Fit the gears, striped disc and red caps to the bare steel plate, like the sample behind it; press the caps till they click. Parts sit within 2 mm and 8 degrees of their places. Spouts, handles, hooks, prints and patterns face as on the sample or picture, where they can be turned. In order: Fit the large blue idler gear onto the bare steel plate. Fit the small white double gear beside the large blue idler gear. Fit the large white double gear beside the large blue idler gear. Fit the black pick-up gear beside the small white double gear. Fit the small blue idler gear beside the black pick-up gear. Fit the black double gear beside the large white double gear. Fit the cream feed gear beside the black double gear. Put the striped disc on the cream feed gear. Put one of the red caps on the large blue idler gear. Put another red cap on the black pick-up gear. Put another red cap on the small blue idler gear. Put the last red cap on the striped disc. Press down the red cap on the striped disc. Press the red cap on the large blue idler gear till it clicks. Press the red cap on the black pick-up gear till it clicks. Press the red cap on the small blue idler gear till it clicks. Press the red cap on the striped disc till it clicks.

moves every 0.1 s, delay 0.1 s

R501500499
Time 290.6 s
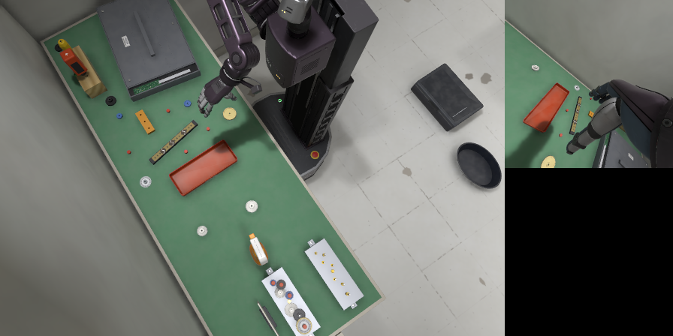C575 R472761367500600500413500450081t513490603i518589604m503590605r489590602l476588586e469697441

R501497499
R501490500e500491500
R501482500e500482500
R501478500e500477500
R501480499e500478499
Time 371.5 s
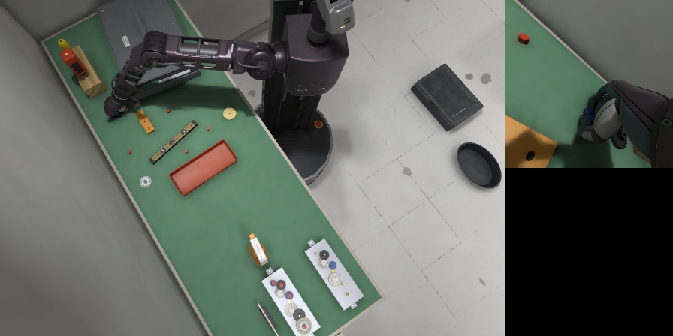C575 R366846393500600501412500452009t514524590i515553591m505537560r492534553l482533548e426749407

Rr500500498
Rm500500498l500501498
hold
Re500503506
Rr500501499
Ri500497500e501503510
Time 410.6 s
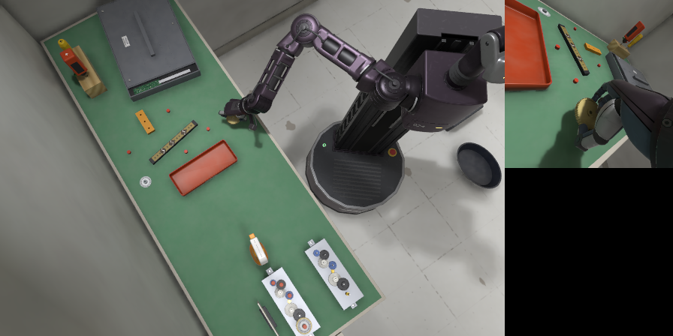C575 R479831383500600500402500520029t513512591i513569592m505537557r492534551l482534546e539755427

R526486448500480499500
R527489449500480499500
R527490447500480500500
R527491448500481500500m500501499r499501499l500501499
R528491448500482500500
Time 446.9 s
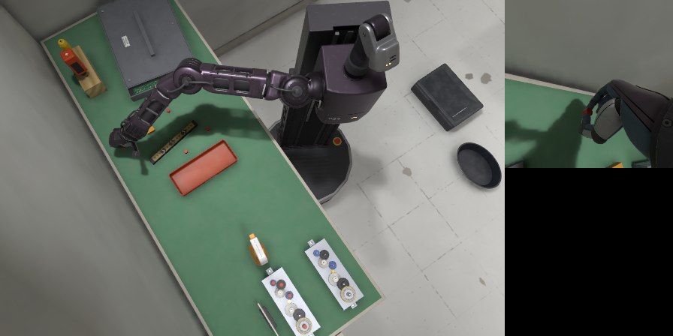C575 R378828357500600500400500502004t515527590i515549592m506537556r492535550l482534545e451750386

R502480499
R501490500
hold
hold
hold
R502499499
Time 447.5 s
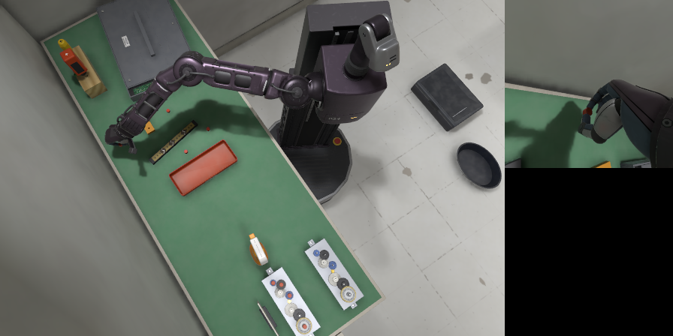C575 R378821357500600500400500502004t515527590i516549592m506537555r491535550l482534545e452746390

B500500499
B504504493
B510510480
B517517465
B523523453
Rt500503499 B528528443
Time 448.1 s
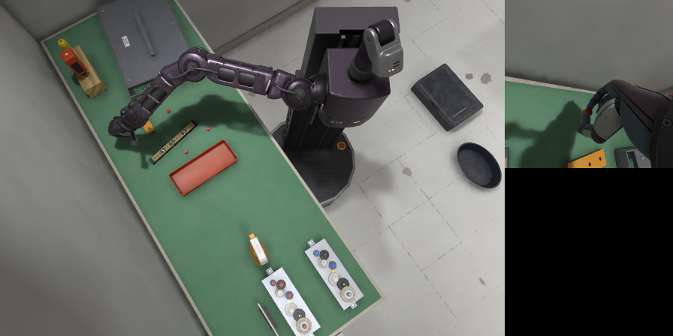C575 R381821367500600500400500509004t515527590i516549592m506537555r491535550l482534545e456745393

B532532435
B535534430
B536535428
B535533430
B533531435
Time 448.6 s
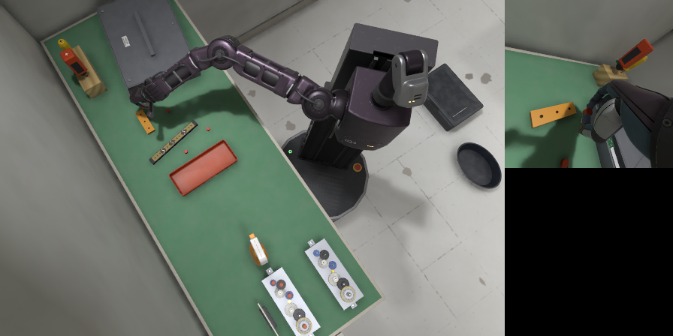C575 R398821396500600500406500534004t515527590i516549592m506537555r491535550l482534545e477746403

B529528442
B524524451
B518518463
B511511477
hold
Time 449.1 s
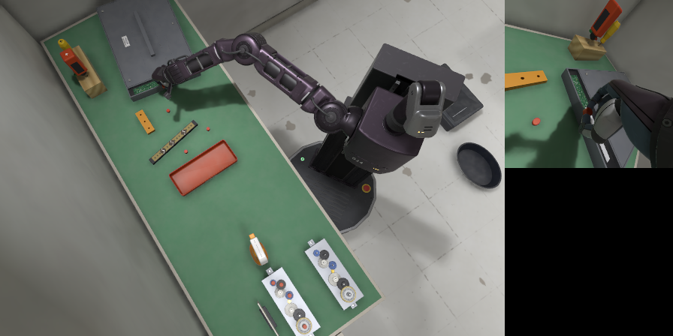C575 R415821415500600500414500551004t515527590i516549592m506537555r491535550l482534545e494746406

hold
hold
hold
hold
hold
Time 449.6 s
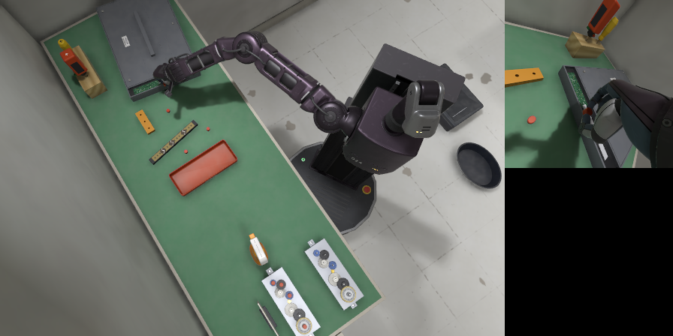C575 R415821416500600500415500552004t515527590i516549592m506537555r491535550l482534545e495746407

hold
hold
hold
Re502505502
Re502509504
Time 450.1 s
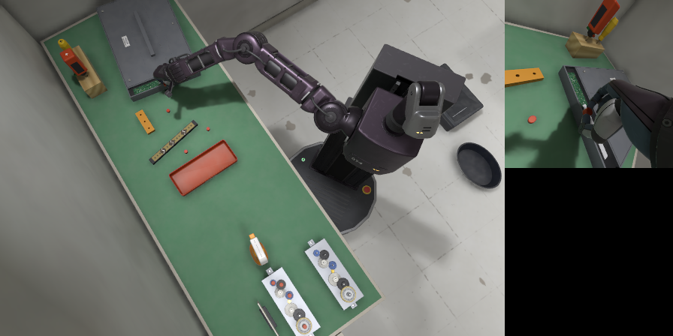C575 R415821416500600500415500552004t515527590i516549592m506537555r491535550l482534545e496746407

Re504510505
R501499499e504511505
Re503513505
R504499494500497500500
R507499490500495500500
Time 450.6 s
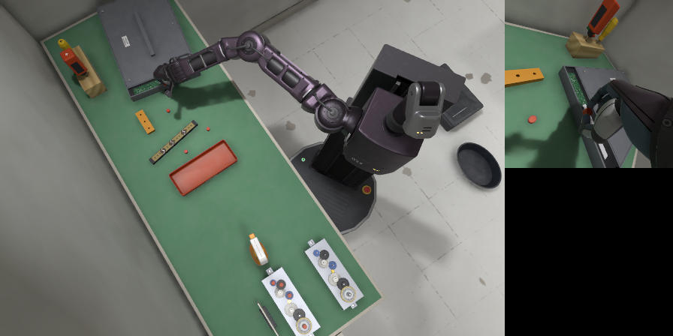C575 R415821416500600500414500552004t515527590i516549592m506537555r491535550l482534545e498750410

R510498484501491500500
R513498478500487500500
R517498473500484500500
R520499470500482500500
R522499468500480500500e512497510
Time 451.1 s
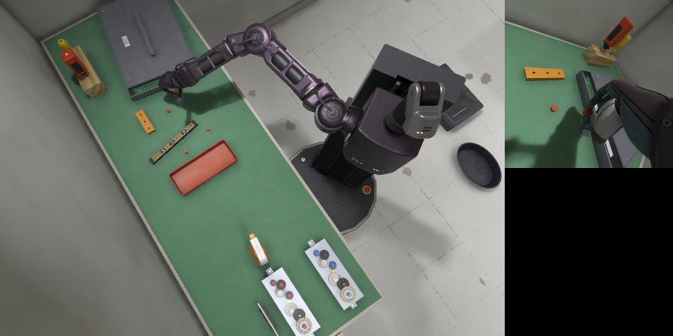C575 R421821406500600500405500532004t515527590i516549592m506537555r491535550l482534545e503748414

R521498468500480500500e512497509
R521498467500480499500e510497507
R522498468500481499500e508494505
R522499468499481500500e506496504
R522498468499480500500
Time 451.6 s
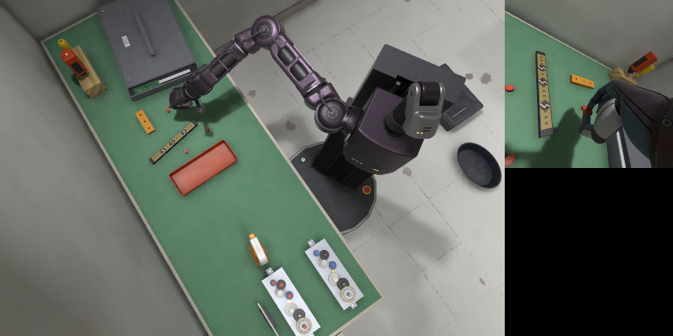C575 R432820390500600501400500497004t515527590i516549592m506537555r491535550l482534545e509746419

R522498468500480499500
R522499469500480499500
R522499469500481500500
R523499469500481500500
R523498469499480500500
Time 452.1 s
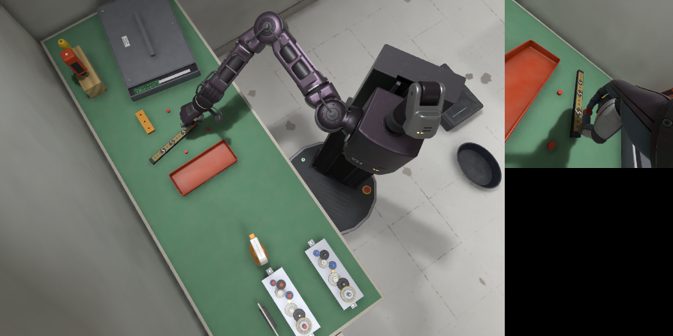C575 R443819374500600501407500463004t515527590i516549592m506537555r491535550l482534545e511743420

R523498469499480499500e496495496
R523499469500480499500e495494495
R523499470500481500500
R524499469500480500500
R525499470500480500500
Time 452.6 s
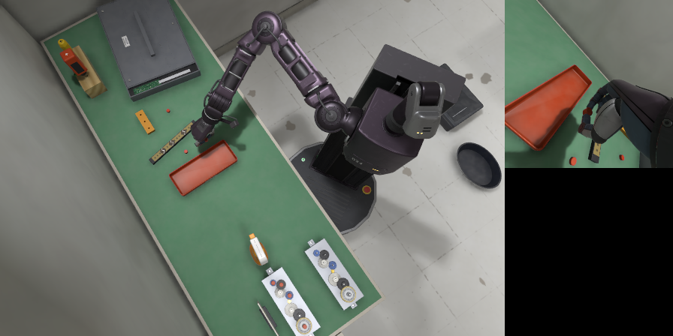C575 R455819359500600500426500432004t515527590i516549592m506537555r491535550l482534545e509739418

R525499470500481500500
R525499470500481500500
R525499470500480499500
R525499470500480499500e488500490
R525499470499480500500
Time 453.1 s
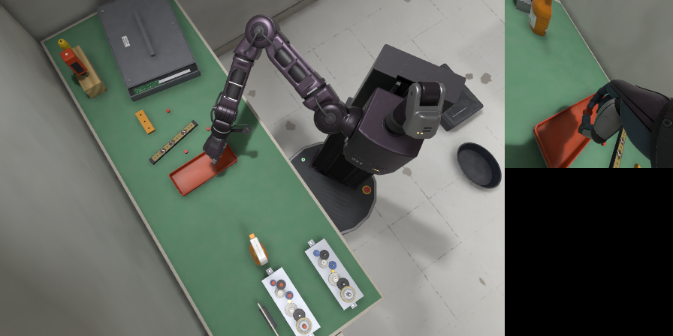C575 R468818344500600501455500411004t515527590i516549592m506537555r491535550l482534545e504736413

R525498470499481500500
R526499471500481500500
R526499471500480500500
R526499471500480500500
R527499471500480499500
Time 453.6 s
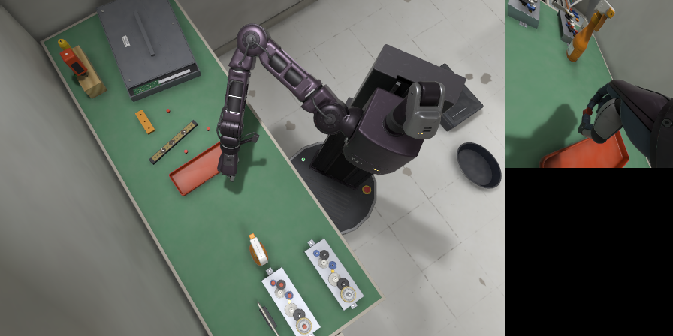C575 R480817329499600500489500401004t515527590i516549592m506537555r491535550l482534545e498739408

R527499471500480499500
R527498472500480500500
R526498473500481500500
R527498472500481500500
R527499472500481500500
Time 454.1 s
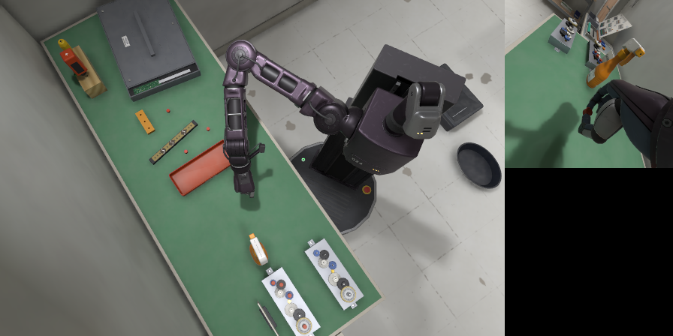C575 R494817315500600500524500403004t515527590i516549592m506537555r491535550l482534545e490746399

R527499472500480500500
R526499473500481500500
R527498474500481500500
R528498473500480500500
R528499474500480500500
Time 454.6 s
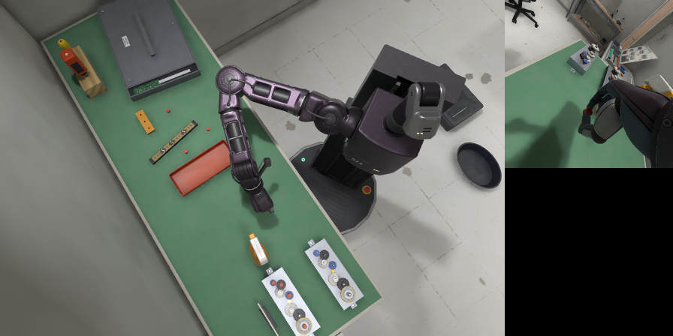C575 R508816301500600500556500417004t515527590i516549592m506537555r491535550l482534545e482757384

R528499474500481500500
R528498474500481500500e494517458
R528498474499481500500e496513457
R528499475500480500500
R528499476500481500500
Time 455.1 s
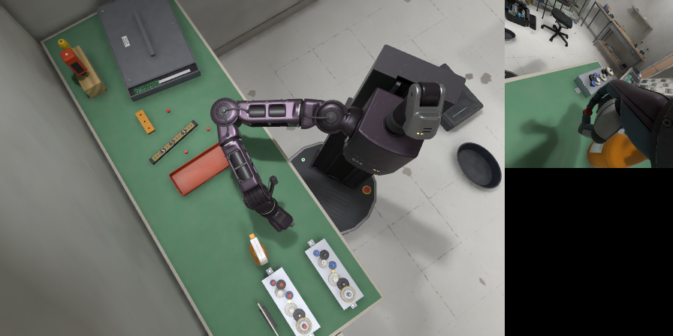C575 R522815288500600500582500442004t515527590i516549592m506537555r491535550l482534545e477767363

R529498475500480500500
R528498475500481500500
R529499475500481500500e509503454
R529499476499481500500
R529499476500480500500
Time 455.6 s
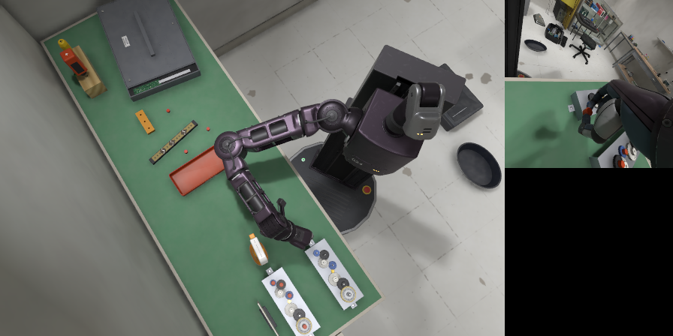C575 R536815275500600500597500474004t515527590i516549592m506537555r491535550l482534545e480772338

R529499476500480500500e518499455
R530500476500481500500e519490456
R530501476500481500500e522486456
R529502477500481500500e525485458
R529504477499481500500e529485459
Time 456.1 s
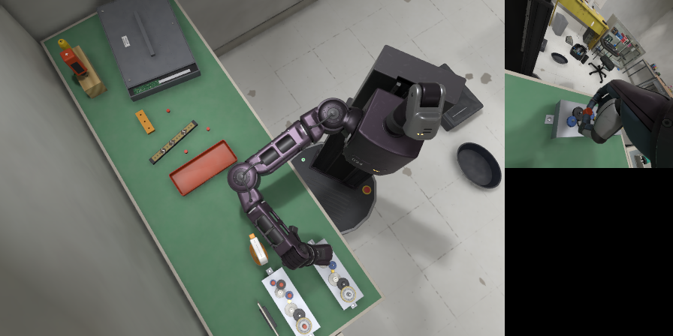C575 R551815262500600501600500510004t515527590i516549592m506537555r491535550l482534545e491770314

R529506477499481500500e534486459
R527509479500482500500e534490466
R522512483500485500500e531492473
R515514489499490500500e522498483
R508515495499495500500e513504491
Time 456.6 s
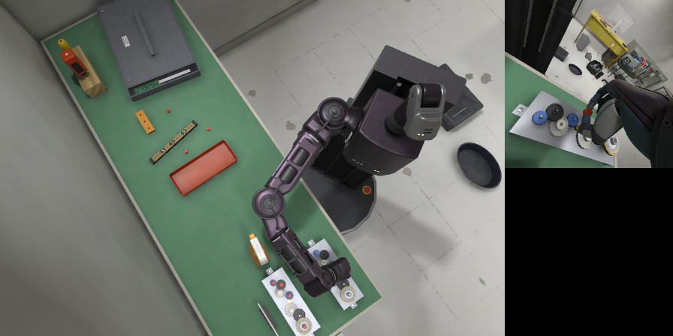C575 R564820251500600501592499540004t515527590i516549592m506537555r491535550l482534545e507764295

R504512499
R502509500
R501505501
R501503501
hold
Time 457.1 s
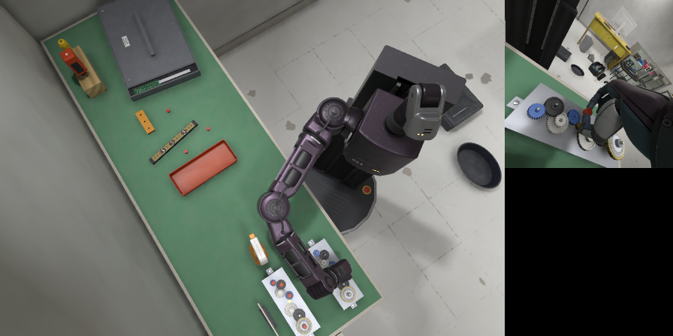C575 R565825251501600500591499542004t515527590i516549592m506537555r491535550l482534545e511766292

hold
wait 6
R502507501
R502514502
R502515502
R502512502
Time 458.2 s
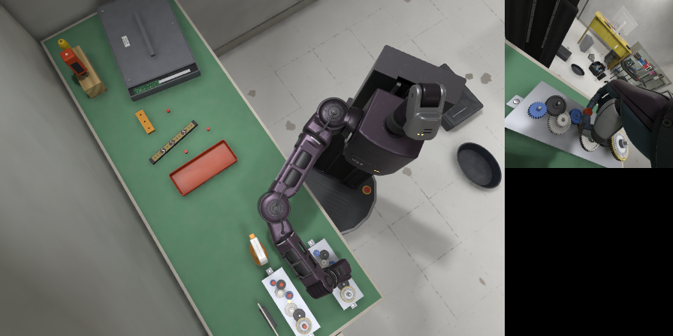C575 R565828251500600500591500542004t515527590i516549592m506537555r491535550l482534545e512768292

R502508501
R501507501
R501506500
R501505500
R501503500
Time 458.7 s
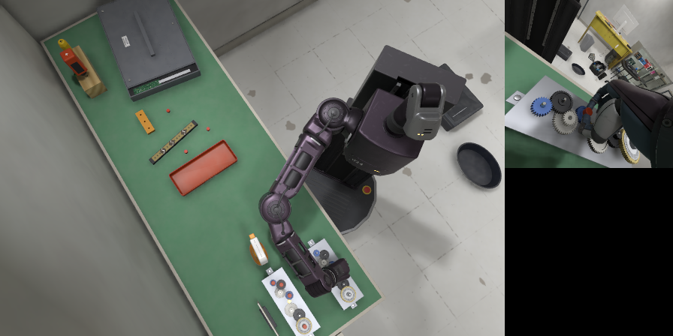C575 R565833251501600500591499542004t515527590i516549592m506537555r491535550l482534545e512771293

hold
hold
Rt500502500
R501499501t500501500i500499500
R501498501t500499500i500501500
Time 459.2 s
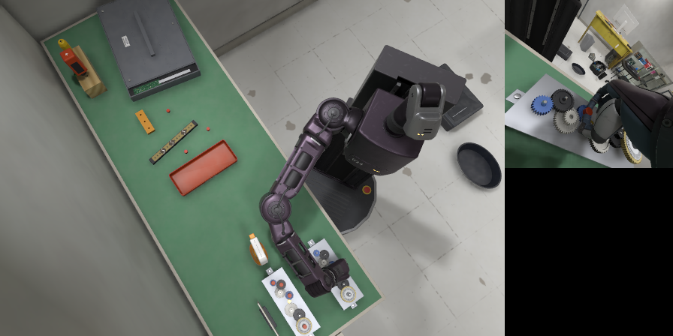C575 R565834251500600500591500542004t515527590i516549591m506537555r491535550l482534545e513772293

R501497500t500497500i500503500
R501490500t500495500i500505500
R500482501500501501500
R495471507500504501500t500499500i499504500m500500502r500500502l500500501e484479507
R488465514500509500500m500500504l500500502e473474515
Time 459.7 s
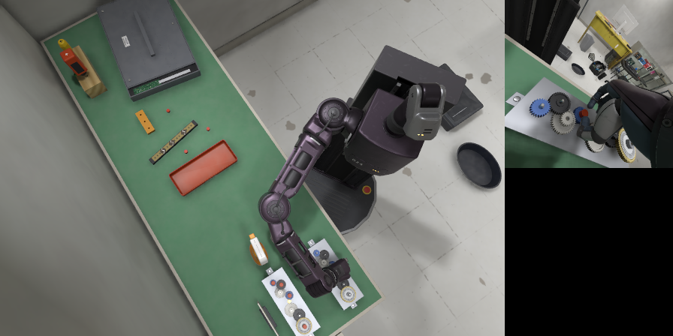C575 R565830251500600500591500541011t515522591i515554592m506537555r491535550l482534545e511769293

R480468521500514500500m500500505l500500502
R475476527500518500500m500500504r500500502
R472485529500519500500m500500503l500500501
R472491529501520499500r500500502l500500501
R473495528501520499500e469491545
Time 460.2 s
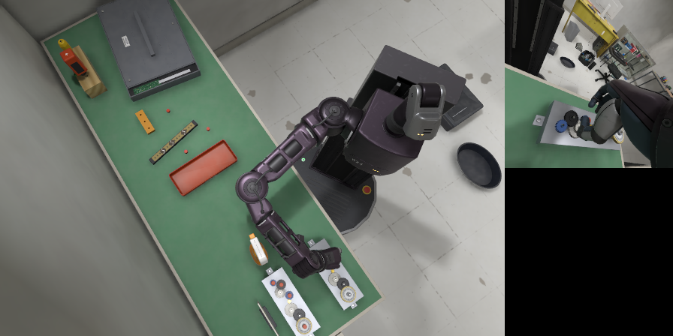C575 R554816262499600499598501517011t515523591i515556592m506537561r491535553l481534548e494759307

R473498528500519500500l501500501e473491546
R473500529500519500500r500499501e477494547
R472501528501519500500e480496549
R472501527501520500500l500499501e484496549
R472502527500520500500r500499501
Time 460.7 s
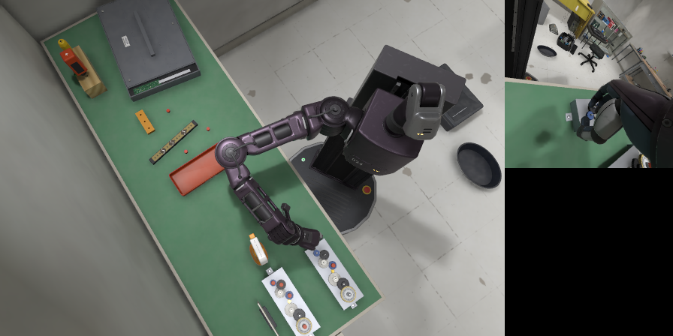C575 R539815277500600500598500482011t515523591i515556592m506537562r491534555l482534549e480755331

R472502527500519500500
R471503527500519501500l501500501
R471503527501519501500
R471503527501520500500
R471503526500520500500
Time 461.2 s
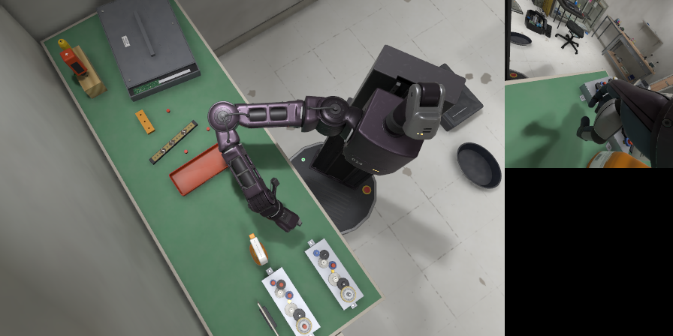C575 R524816291500600500586500449011t515523591i515556592m506537562r491533556l482533550e476755358

R470503526500520500500
R471502526501519500500
R471502525501519501500
R470503525500519501500
R470503524500519500500
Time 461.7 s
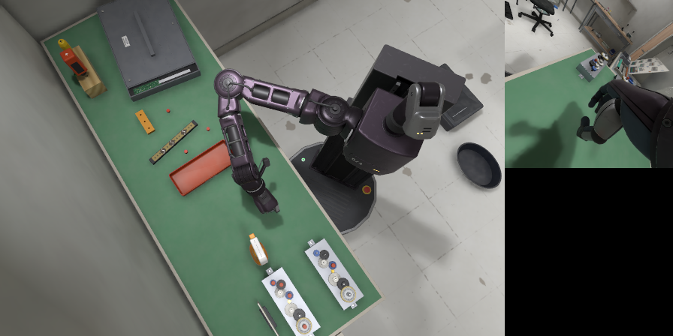C575 R508818304500600500562500422011t515523591i515556592m506537562r491533556l482533550e481757384

R469503524500519500500
R469503524501520500500e520503532
R470503524501520501500
R469503523500520501500
R469502523500519500500
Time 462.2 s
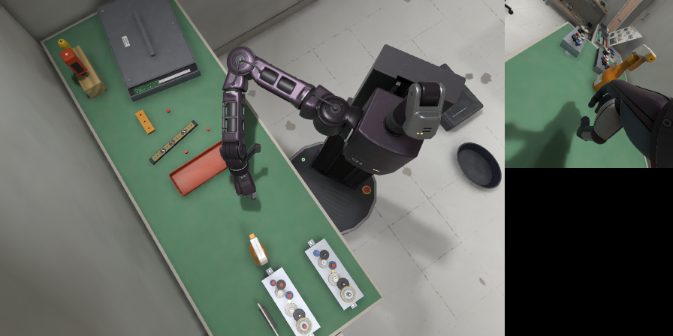C575 R491819317500600500531500405011t515523591i515556592m506537562r491533556l482533550e491757401

R469502523500519500500
R468503522501519500500e514501516
R468503522501519501500e512503512
R468503522500520501500
R468502522500520500500
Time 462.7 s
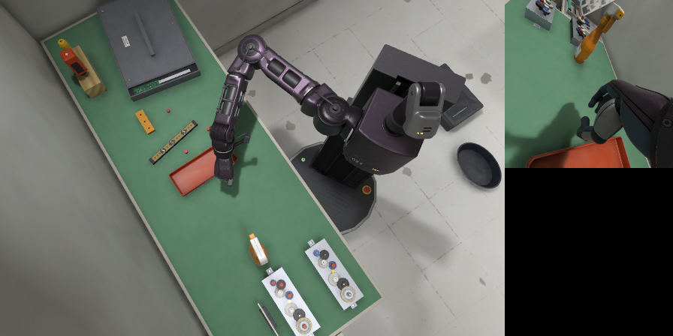C575 R474821330500600500497500400011t515523591i515556592m506537562r491533556l482533550e499758411

R468503522500520500500
R468503521501519501500
R467504521501519501500e503501503
R467504521500520500500e501502501
R467505521500520500500e499501499
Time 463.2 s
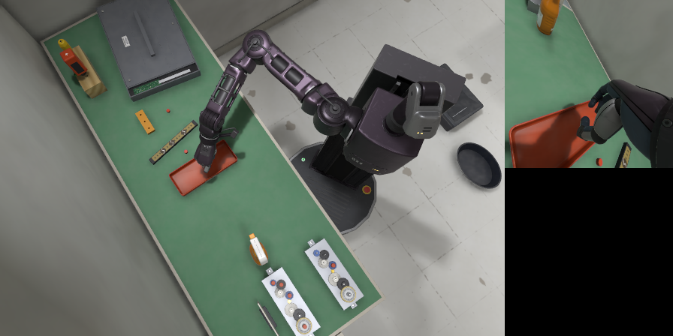C575 R457823341500600500462500407011t515523591i515556592m506537562r491533556l482533550e502757414

R467506520500520501500e497500497
R467508520501519501500e495501495
R468511519501519500500e492503492
R471514517500517500500
R476516514500515501500
